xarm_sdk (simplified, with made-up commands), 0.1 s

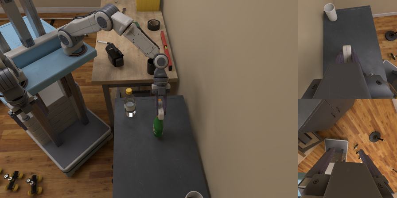R 565 -230 293, 0 0 -100, 0 -100 0, 80. L 910 186 230, 40 -41 -82, -72 -70 0, 24. Camera 1192 -285 1015, -38 49 -78, 77 64 4
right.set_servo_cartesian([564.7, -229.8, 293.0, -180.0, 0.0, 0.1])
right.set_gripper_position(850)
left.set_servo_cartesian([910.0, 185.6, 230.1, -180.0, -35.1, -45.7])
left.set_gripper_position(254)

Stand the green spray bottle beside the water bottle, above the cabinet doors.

right.set_servo_cartesian([564.3, -229.9, 293.2, -180.0, 0.0, 0.1])
left.set_servo_cartesian([897.6, 168.4, 231.3, -180.0, -35.1, -49.3])
left.set_gripper_position(0)
